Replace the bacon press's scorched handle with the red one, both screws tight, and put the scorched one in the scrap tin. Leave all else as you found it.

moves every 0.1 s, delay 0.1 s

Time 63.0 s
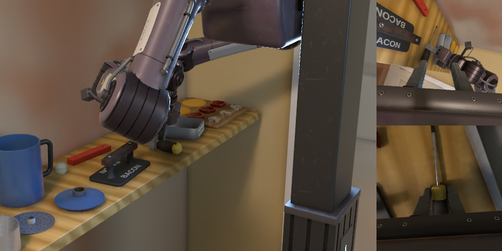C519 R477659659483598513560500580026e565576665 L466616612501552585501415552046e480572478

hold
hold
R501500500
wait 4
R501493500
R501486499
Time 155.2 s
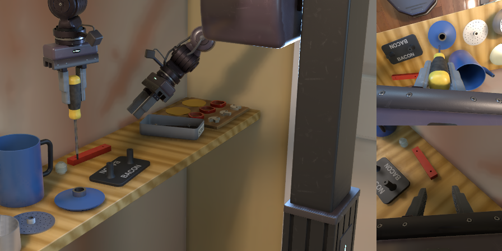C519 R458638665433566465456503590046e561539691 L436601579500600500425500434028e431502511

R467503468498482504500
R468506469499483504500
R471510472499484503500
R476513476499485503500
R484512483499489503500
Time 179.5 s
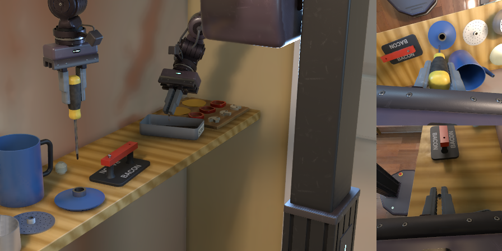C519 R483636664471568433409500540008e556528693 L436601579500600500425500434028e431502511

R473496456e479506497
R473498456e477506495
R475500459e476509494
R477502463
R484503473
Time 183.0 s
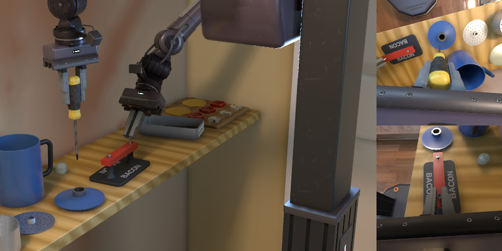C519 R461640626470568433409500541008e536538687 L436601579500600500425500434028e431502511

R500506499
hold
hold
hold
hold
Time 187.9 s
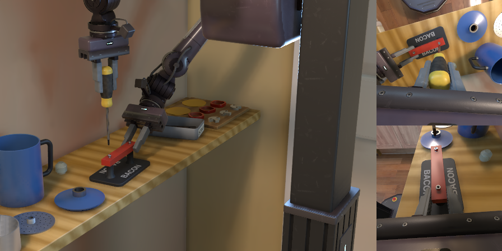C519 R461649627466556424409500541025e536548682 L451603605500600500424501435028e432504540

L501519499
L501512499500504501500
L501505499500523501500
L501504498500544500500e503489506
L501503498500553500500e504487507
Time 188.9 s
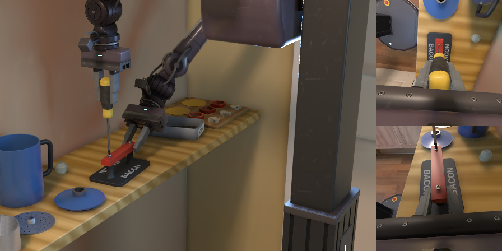C519 R461649627466556424409500541025e536548682 L451610605500600500416500554028e434499545

L501503497500556500500e508486510
L501503497500556500500
L501503497500555500500e503496505
L501503497500555500500e500503502
L500503497500556500500e500502501
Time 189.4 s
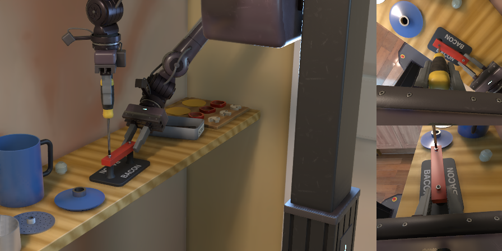C519 R461649627466556424409500541025e536548682 L452610605500600500505500600028e438492549

L500503496500556500500e499503500
L500503496500555500500e499502500
L500503497500556500500e499503501
L500503497500556500500e499504501
L500503497500556500500e499504501
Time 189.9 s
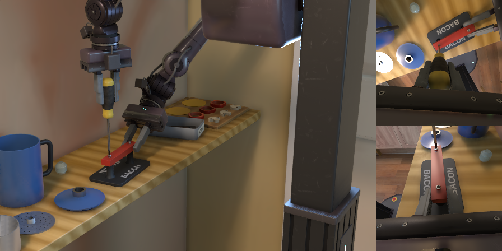C519 R461649627466556424409500541025e536548682 L451610604500600500589500545028e438492548

L499503497500556500500e499505501
L499503498500556500500e499505501
L499503498500555500500e500503502
L500503498500555500500e500504503
L500503498500556501500
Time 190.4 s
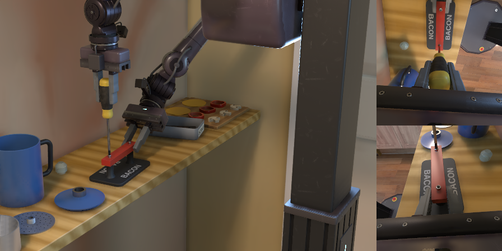C519 R461649627466556424409500541025e536548682 L451610604500600500584500446028e437492548

L500503498500556500500e501502504
L500503499500556500500
L500501499500552500500
L500497498500532501500
L501493498500507501500
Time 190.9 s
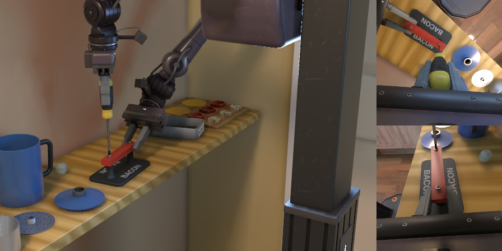C519 R461649627466556424409500541025e536548682 L451610605501600500501500400028e439490550

L500493498500479500500
L501497497500457500500
L501499497500447500500
L501499498500445500500
L501499498500445500500
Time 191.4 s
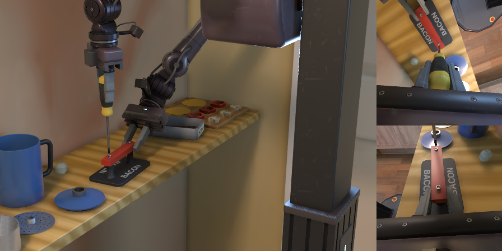C519 R461649627466556424409500541025e536548682 L451608604500600500559500419028e437492547

L501500498500445500500
L502500498500445500500
L502499498500446501500
L502499499500445501500e496514497
L502499499500445500500
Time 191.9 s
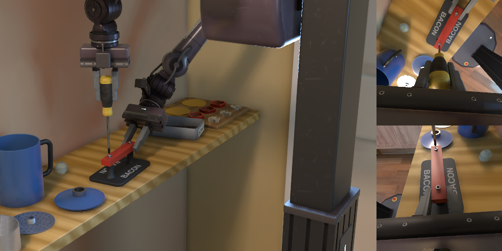C519 R461649627466556424409500541025e536548682 L451608604500600500599500510028e433501542

L502500499500445500500e498509499
L501500499500445500500
L501499500500445500500e498510498
L501499500500445500500
L501499500500445501500
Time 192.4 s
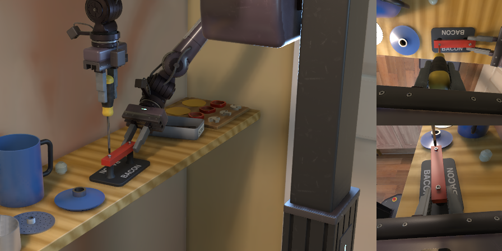C519 R461649627466556424409500541025e536548682 L452608604500600500541500591028e432507541

L501499499500445500500e500505501
L501499499500445500500e500499501
L501499500500445500500e500502501
L500500500500445500500e501500503
L500500499500445500500
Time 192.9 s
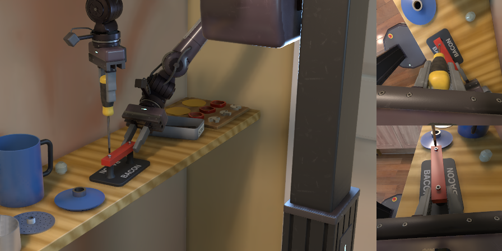C519 R461649627466556424409500541025e536548682 L452608605500600500441500581028e431510540

L500499500500446500500e500499501
L499499499500445500500e500499501
L499498499500445500500e500499500
L500500498500449500500e500500500
L501504498500468500500
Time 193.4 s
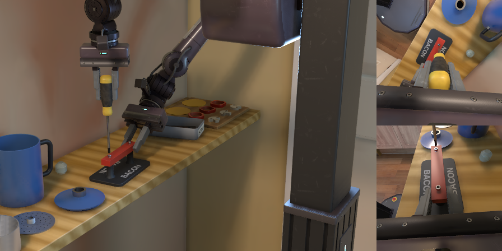C519 R461649627466555424409500541025e536548682 L451608605500600500400500491028e431510540

L501507499
L501506499500498500500
hold
hold
L501503499500524500500e501495504
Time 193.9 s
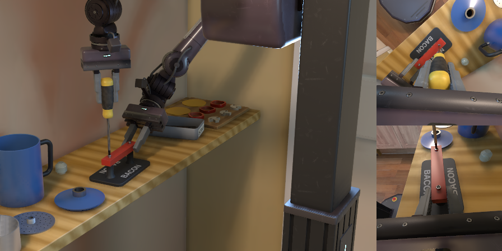C519 R461649627466556424409500541025e536548682 L451610605500600500404500471028e431511540

L502503499500547500500
L502503499500555500500e503488507
L503502498501556500500
L503502498501556500500e504487506
L503502498500556500500
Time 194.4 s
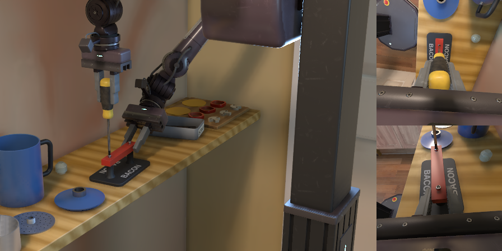C519 R461649627466556424409500541025e536548682 L452610605500600500416500554028e432506543

L503502497500556500500
L503502496500556500500e505486506
L502502496500556499500e506484507
L502502496500556499500e506485506
L502502496500556499500e507487508
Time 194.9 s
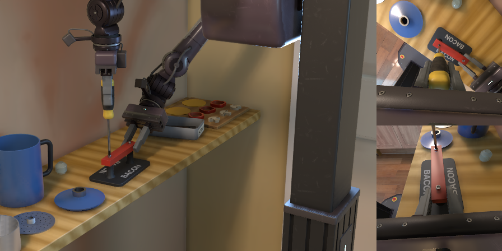C519 R461649627466556424409500541025e536548682 L452610605500600500505500600028e435497546

L502502495499556500500
L501502495499557500500e503496504
L500502495499556499500e499504500
L500502495499556499500e499503500
L500502495499556500500e499504501
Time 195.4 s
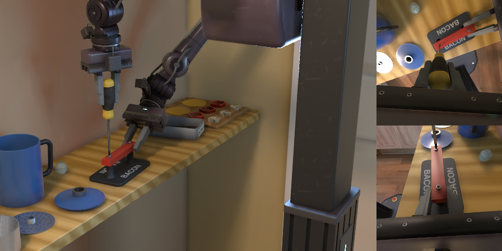C519 R461649627466556424409500541025e536548682 L452610604500600501589500546028e437492547

L499502496499556500500e501503504
L499502496498556500500e500503503
L499502497498556500500e500504503
L499502497498556500500e501502504
L498502497499556500500e500503503
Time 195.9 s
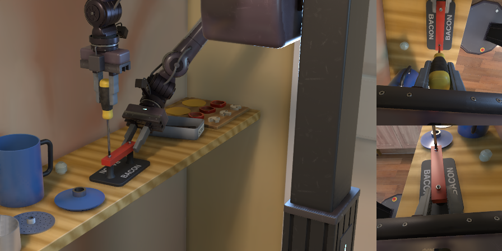C519 R461649627466556424409500541025e536548682 L451610604500600501584500446028e437493547

L499502497499556501500e501502505
L499502498499556501500e501502505
L499501499499552501500
L499497498499533501500
L499493497499509501500
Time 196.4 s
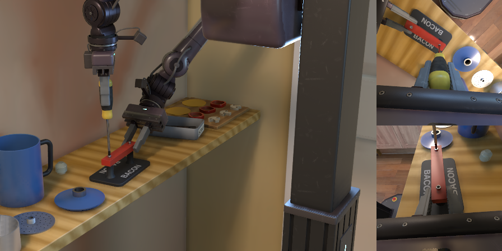C519 R461649627466556424409500541025e536548682 L451610604501600501502501400028e437492547

L500493497499479501500
L501496497500456500500
L502499497500447500500
L502500497500445500500
L502500497500445500500
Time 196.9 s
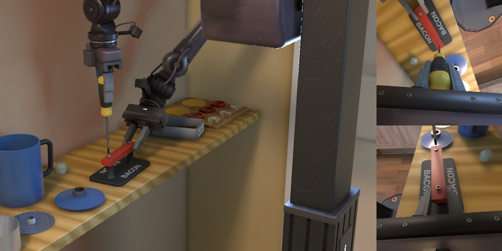C519 R461649627466556424409500541025e536548682 L451608604500600500559500419028e436494545

L502499497500445500500
L503499498500445500500
L503499499500445500500e496513496
L503499499500445501500
L502500499500445501500e498508499
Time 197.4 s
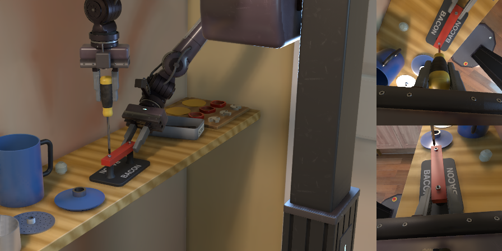C519 R461649627466556424409500541025e536548682 L451608603500600500599500511028e432503541

L502500500500445500500
L502499500500445500500
L502499500500445500500e498511498
L502499501500445500500
L501499501500445500500e500506502
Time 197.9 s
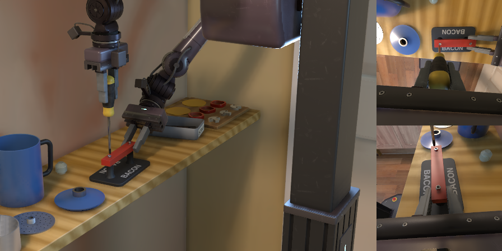C519 R461649627466556424409500541025e536548683 L452608604500600500541500591028e431508540

L501500501500445500500e500501502
L501499501500445500500e500502502
L500499500500445500500e501500503
L499499500500445500500
L499499500500445500500e501499503
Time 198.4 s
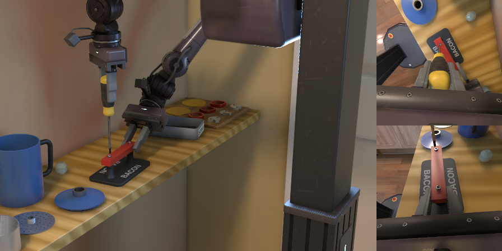C519 R461649627466556424409500541025e536548682 L452608605500600500441500581028e431510540

L499500499500445500500
L499499500500446500500e501498502
L499500499500445500500e501498502
L499499499500449500500
L500504498500468500500
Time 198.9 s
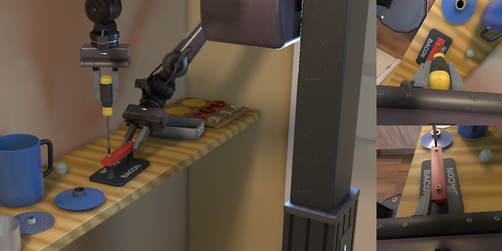C519 R461649627466556424409500541025e536548683 L451608605500600500400500491028e431510540

L500508498500492500500
L501505499500521500500
L502503499501544501500e502490505
L503502498501554501500
L503502499500556500500
